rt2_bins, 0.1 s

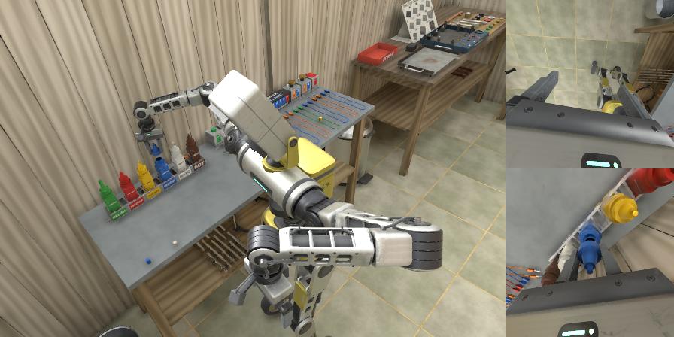R 267 -628 205, -1 0 -100, 92 -38 -1, 39. L 303 317 361, 0 0 -100, 0 -100 0, 110. Base. Camera 492 656 1095, -36 -66 -65, -83 54 -9

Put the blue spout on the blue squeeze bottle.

0 128 128 121 128 128 128 184 128 128 128 128 128 128 0 128 128 128
